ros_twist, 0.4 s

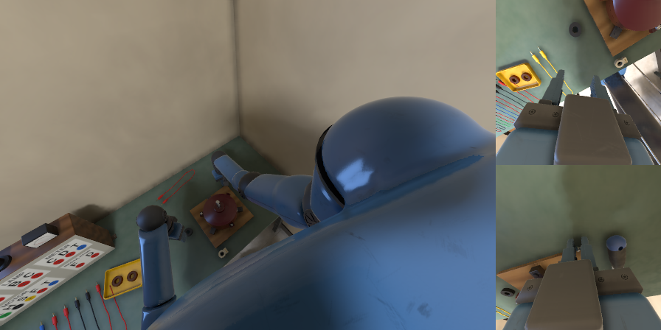R 574 -261 26, 0 0 -100, -15 -99 0, 14. L 397 63 196, 0 1 -100, -72 -70 0, 52. Base. Camera 86 -45 951, 44 -35 -83, -62 -78 0

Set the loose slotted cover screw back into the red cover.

right_twist: {linear: {x: -0.009, y: -0.022, z: 0.070}, angular: {x: 0.00, y: 0.00, z: 0.09}}
right_gripper: {position: 0.011}
left_twist: {linear: {x: 0.000, y: 0.000, z: 0.000}, angular: {x: 0.00, y: 0.00, z: 0.00}}
left_gripper: {position: 0.052}
cmd_vel: {linear: {x: 0.000, y: 0.000}, angular: {z: 0.000}}
